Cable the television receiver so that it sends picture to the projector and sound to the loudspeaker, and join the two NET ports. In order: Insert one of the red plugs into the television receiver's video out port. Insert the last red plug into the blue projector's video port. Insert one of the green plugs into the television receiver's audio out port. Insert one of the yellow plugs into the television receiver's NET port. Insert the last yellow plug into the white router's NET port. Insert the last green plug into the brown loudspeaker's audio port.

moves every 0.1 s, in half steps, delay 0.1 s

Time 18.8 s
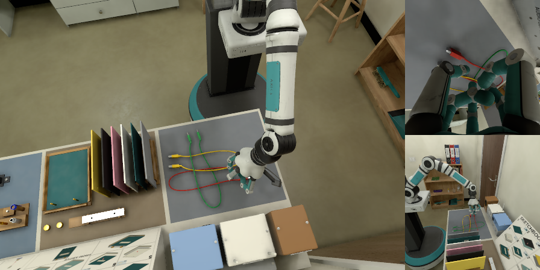C566 R520717307465594492407467517024t500478646i526492608m511515647r489515647l520506594e541605399

R502498499497530482500
R504500501498532483500
R504500501498532483500
R502500501498532483500
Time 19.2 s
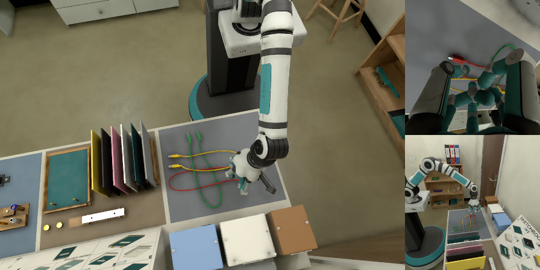C566 R521718307475597497410478537024t500478646i526492608m511515647r489515647l520506594e539606398

R502500499500532484500
R504500499501532482500
R504500501501532482500
R502500501501532482500
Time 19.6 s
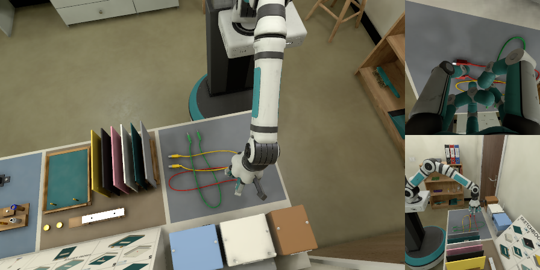C566 R523718307490599503421491561024t500478646i526492608m511515647r489515647l520506594e535609396

R504500499501532482500
R502500501502528484500
R501500502503516490500
R499500502501506496500
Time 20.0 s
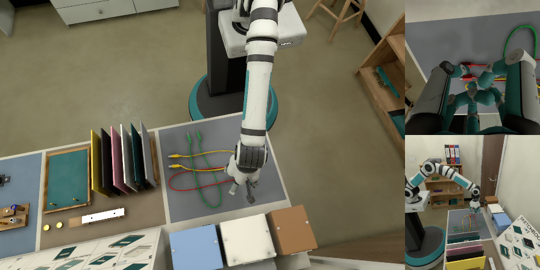C566 R524719307502600505434497575024t500478646i526492608m511515647r489515647l520506594e533611395

R499498502
hold
R499498502500502500500
R502500501502512492500
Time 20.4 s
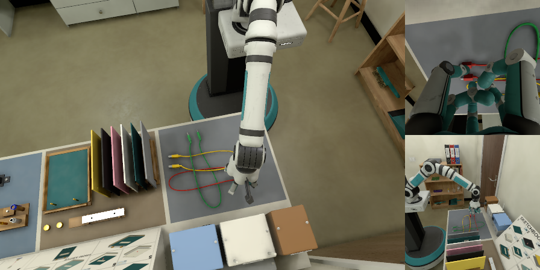C566 R524719307502600505435498576024t500478646i526492608m511515647r489515647l520506594e533611395

R502500501504524485500
R502500501505532483500
R504500501505532483500
R504500501505530483500
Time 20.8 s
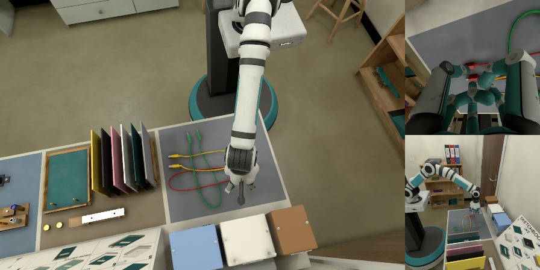C566 R525719307514599507450501587024t500478646i526492608m511515647r489515647l520506594e530612394

R502500501505530481500
R502500501507530481500
R502500501507528483500
R504500501506520487500
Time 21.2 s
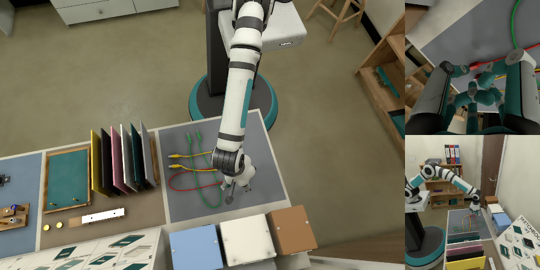C566 R526719306530595507474502597024t500478646i526492608m511515647r489515647l520506594e526615392

R501500502505514491500
R499500502502508494500
hold
R501498502500500500500
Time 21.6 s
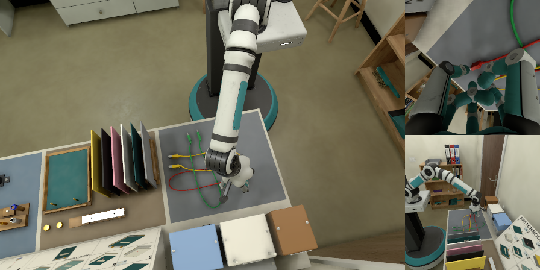C566 R526720306535593506481501598024t500478646i526492608m511515647r489515647l520506594e524616392

hold
R499502502
R499520502500502500500
R501540502
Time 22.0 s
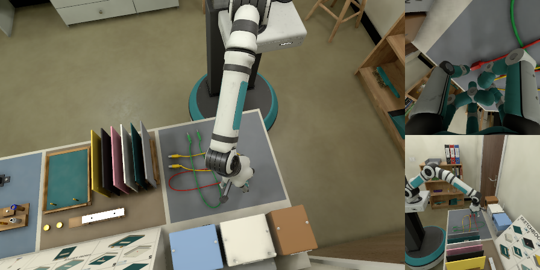C566 R527721306535593506481501598024t500478646i526492608m511515647r489515647l520506594e524616391

R501544502502502501500
R499536502
R499518502
hold
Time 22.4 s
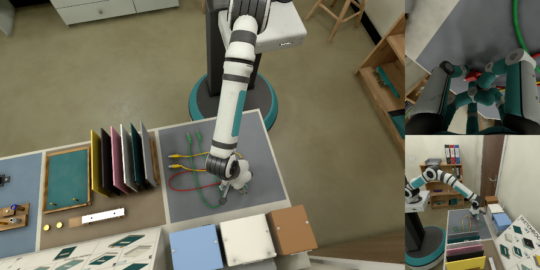C566 R527729307535593507482499598024t500478646i526492608m511515647r489515647l520506594e524620389

hold
hold
Rt500509500m495494500r505494500
Rt500515498m495493498r505492498
Rt500516496m494492497r506491497
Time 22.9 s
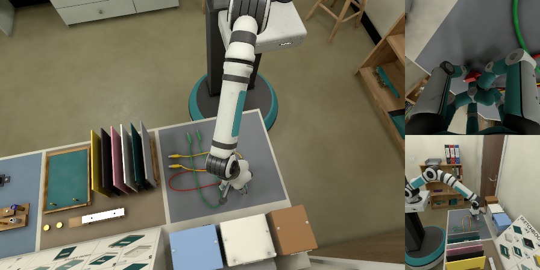C566 R527729307535593507482500598021t500480647i526492608m510514647r490514647l520506594e524620389

Rt500517493m493490495r507490495
Rt500520490m493490495r508490494
Rt500520489r507489494
Rt500522487m494489494
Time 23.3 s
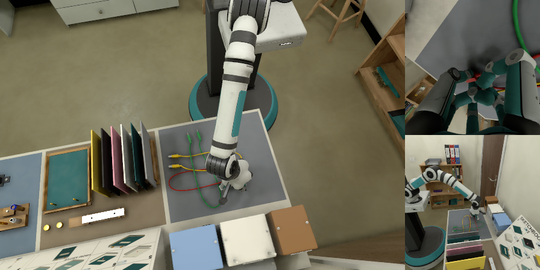C566 R527729306535593507482500598008t500491647i526492608m507511647r493511647l520506594e524620389

hold
Rt500520488m494487493r507486492
Rt500519488
hold
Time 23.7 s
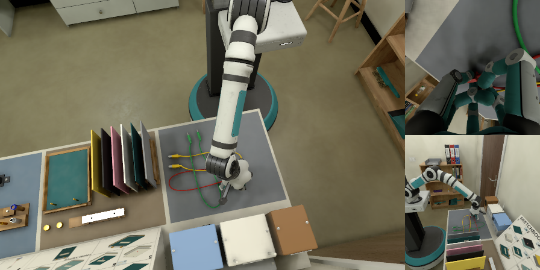C566 R527729306535593507482500598008t500492647i526492608m507513648r493513648l520506594e524620389

hold
R499484502
R499466502
R499456502
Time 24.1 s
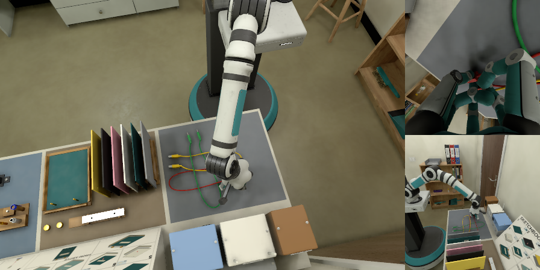C566 R527726306535593507482500598008t500492647i526492608m507513648r493513648l520506594e524618390

R501462504
R501476502
hold
hold
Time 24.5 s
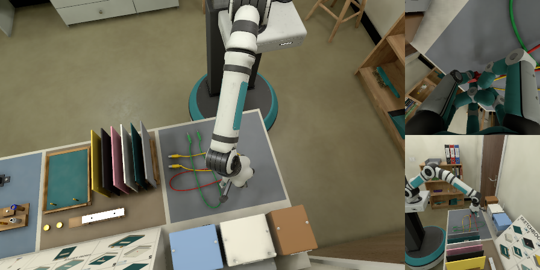C566 R527721307535593507482500598008t500492647i526492608m507513648r493513648l520506594e525616392

hold
R493500504498492501500
R485500508496482505500
R480500511497474510500
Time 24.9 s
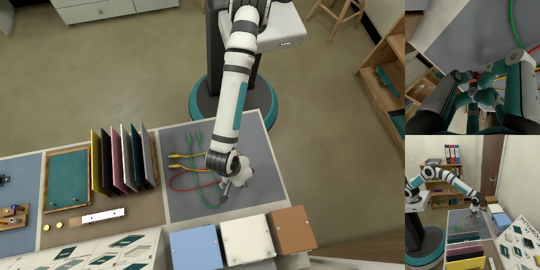C566 R526721307534594507478500598008t500492647i526492608m507513648r493513648l520506594e525616392

R478500513496470513500
R478502513494468513500
R476500512496466513500
R474498511496466513500
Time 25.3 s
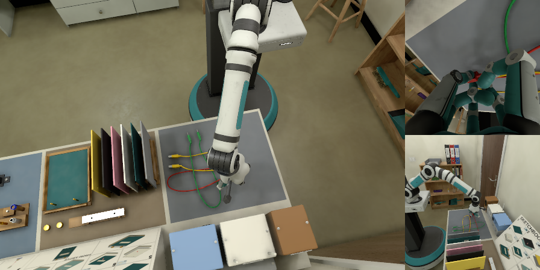C566 R520722310521597511453500588008t500492647i526492608m507513648r493513648l520506594e525615392

R474498511497466512500
R472498513499466512500
R472498511501466513500
R473496509501466513500
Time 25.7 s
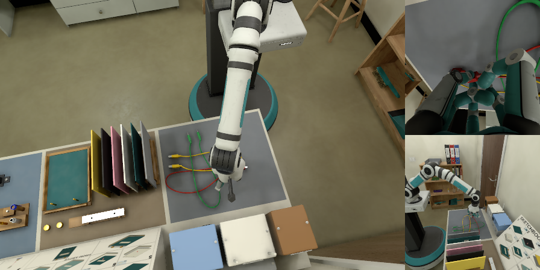C566 R514722312510599514434497575008t500492647i526492608m507513648r493513648l520506594e526614393

R473494509501466513500
R475494510501466513500
R475494508503466511500
R474492505503466511500
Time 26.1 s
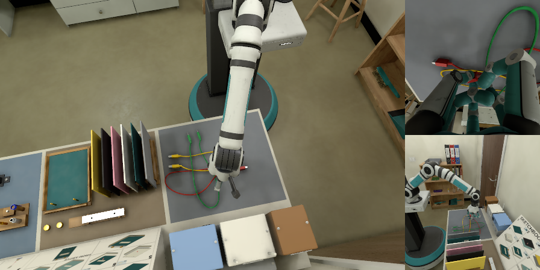C566 R508721313497599515417489555008t500492647i526492608m507513648r493513648l520506594e527613393

R474492505503466511500
R473490507505466512500
R474492505507466512500
R474492505507466512500
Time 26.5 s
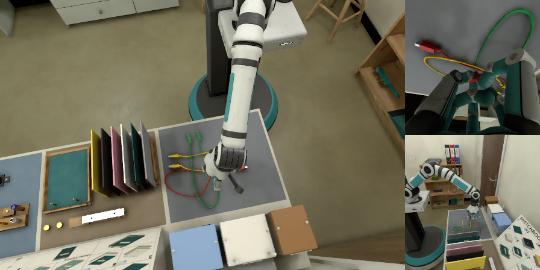C566 R500719314483597517406479528008t500492647i526492608m507513648r493513648l520506594e528613394

R474492505508466510500
R472490503508466510500
R473490501508468510500
R475490501509468511500
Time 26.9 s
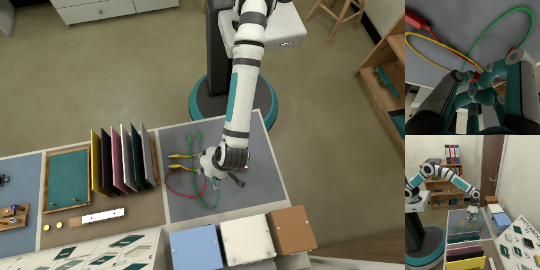C566 R494717315471594516404470502008t500492647i526492608m507513648r493513648l520506594e528612394

R477488502511466511500
R477488502511468511500
R475488499511468511500
R475490499511468511500
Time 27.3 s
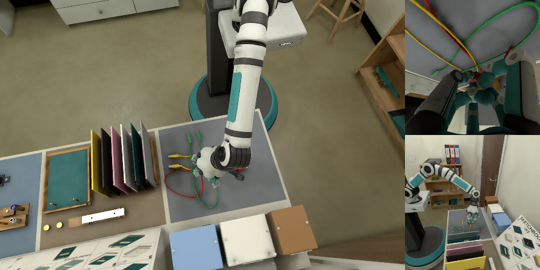C566 R488715314459590516410464475008t500492647i526492608m507513648r493513648l520506594e529612394

R478490498511468511500
R478488498513468512500
R480488499516470511500
R480488497516470511500
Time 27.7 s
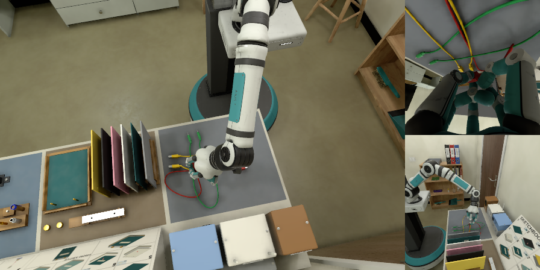C566 R484713314449585513421460453008t500492647i526492608m507513648r493513648l520506594e529612394

R480488497515470513500
R480488497515470513500
R481488495518470511500
R481488495518470511500
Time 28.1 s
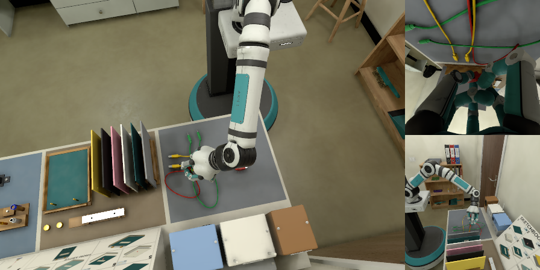C566 R478710312438578510441462429008t500492647i526492608m507513648r493513648l520506594e530612394

R483488495518472511500
R485488494518472511500
R486490492520472512500
R486492492520472512500
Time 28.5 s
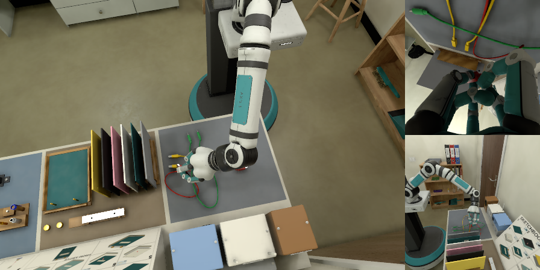C566 R474708310430571507461470413008t500492647i526492608m507513648r493513648l520506594e531612393

R486490492519472514500
R486490492521474514500
R488490490522474512500
R491490489522474512500
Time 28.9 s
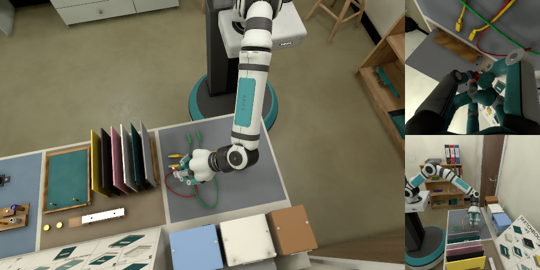C566 R471706307423563502483482403008t500492647i526492608m507513648r493513648l520506594e531613393

R491490489522474512500
R491492489522474512500
R492494490522476512500
R494494490523476515500
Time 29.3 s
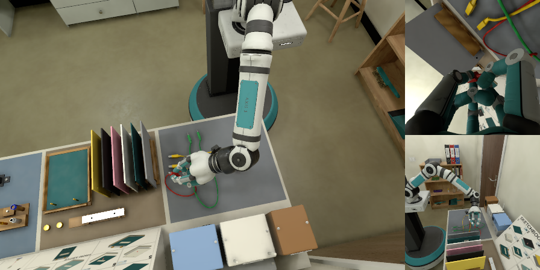C566 R469705304417556496503498400008t500492647i526492608m507513648r493513648l520506594e532614392

R495494488523476515500
R495494488523476513500
R495496488523476513500
R495496488523478515500
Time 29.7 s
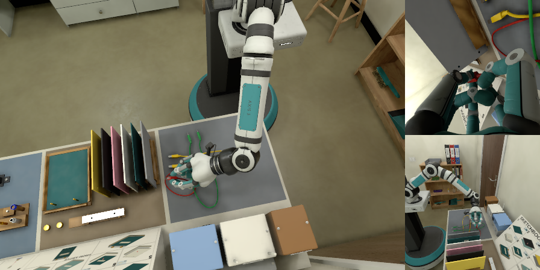C566 R468704302413549491519515403008t500492647i526492608m507513648r493513648l520506594e532615391

R497496487523478515500
R500496485525478515500
R500496485525478515500
R502498486523478515500
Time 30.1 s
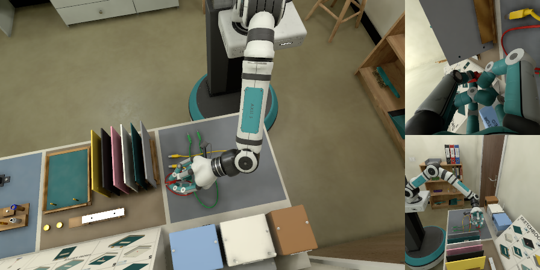C566 R468703298410541484532536412008t500492647i526492608m507513648r493513648l520506594e533616390

R502500486523478515500
R504500485525478515500
R504500485524480517500
R506500485524480517500
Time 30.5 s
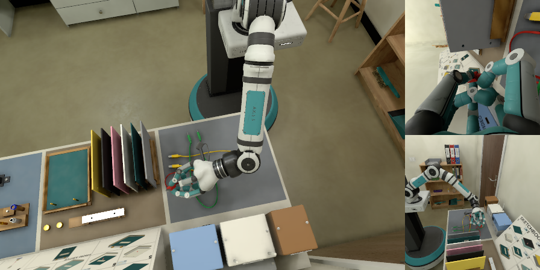C566 R468703294409534476540556427008t500492647i526492608m507513648r493513648l520506594e533618389

R506502485523480515500
R504502493514488510500
hold
R499498502500500500500
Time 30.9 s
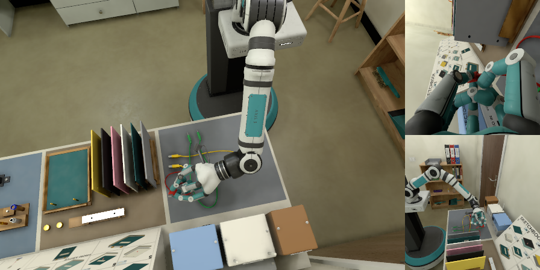C566 R469704291409529470541569440008t500492647i526492608m507513648r493513648l520506594e534620388

hold
R500496500502498501500
R504498495511492507500
R508502488519484514500
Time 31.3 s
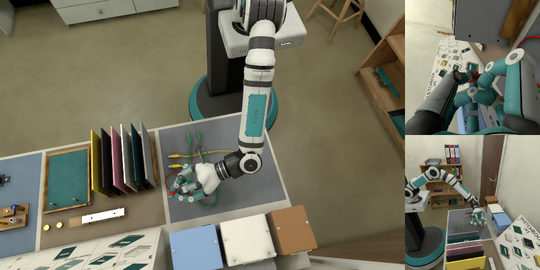C566 R469703291409529470542570442008t500492647i526492608m507513648r493513648l520506594e533619388

R509506484524480517500
R509506484526480518500
R510506486524482517500
R513506485524482519500
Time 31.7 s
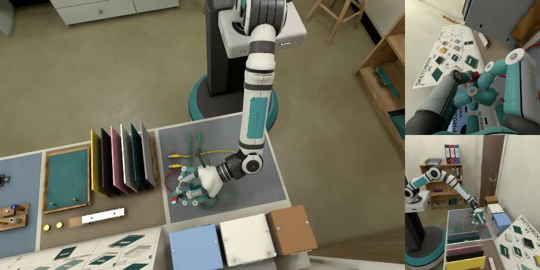C566 R472705287411524462539584462008t500492647i526492608m507513648r493513648l520506594e534621387

R514508485524480519500
R514508485524480519500
R516508486524482519500
R516510486524482519500
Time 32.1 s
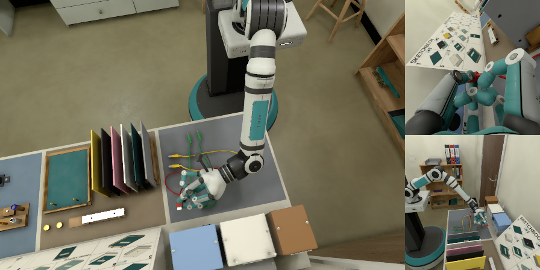C566 R476707282414518452528595487008t500492647i526492608m507513648r493513648l520506594e535624385

R516510486523482521500
R519510484523482521500
R519510476520484518500
R517508467517486515500
